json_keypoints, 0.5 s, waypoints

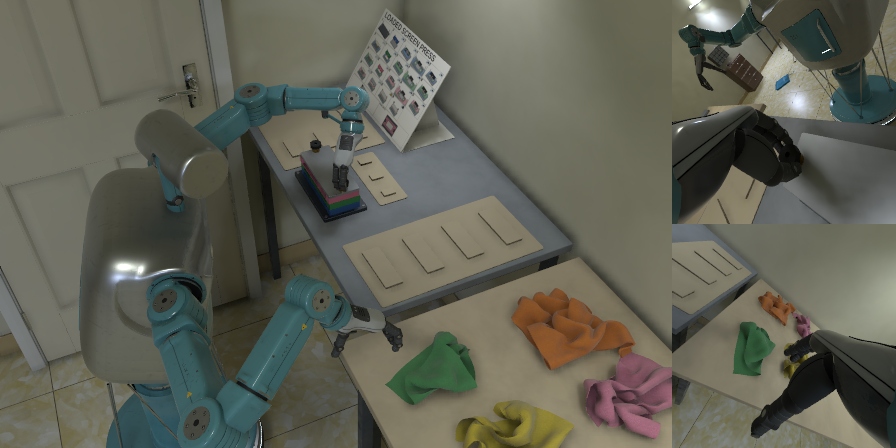R 474 -370 194, 0 0 -100, 100 0 0, 96, tips 15 -12 123, 21 106 124, 4 106 125. L 557 246 111, 1 -1 -100, 40 92 0, 25, tips 16 -27 124, 24 -68 125, 5 -67 125. Base. Camera 273 -1202 1318, 13 72 -68, 98 -20 -2
{"right": {"points": [473.8, -369.9, 314.3, 415.8, -370.1, 194.3, 531.8, -370.0, 194.3], "thumb": [15.0, -12.0, 123.1], "index": [21.2, 105.6, 124.3], "middle": [4.0, 106.3, 125.3]}, "left": {"points": [555.9, 247.0, 231.1, 566.0, 266.9, 111.1, 547.9, 225.6, 111.2], "thumb": [16.3, -27.4, 124.0], "index": [23.8, -68.0, 125.0], "middle": [5.5, -67.1, 125.0]}, "base": [0.0, 0.0, 0.000]}

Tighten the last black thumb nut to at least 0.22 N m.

{"right": {"points": [474.0, -370.3, 314.0, 416.0, -370.4, 194.0, 532.0, -370.3, 194.0]}, "left": {"points": [555.8, 245.8, 231.4, 565.7, 257.7, 111.5, 546.8, 233.9, 111.4], "thumb": [15.3, -44.3, 119.1], "index": [22.5, -58.9, 122.6], "middle": [6.5, -59.2, 123.0]}, "base": [0.0, 0.1, 0.000]}
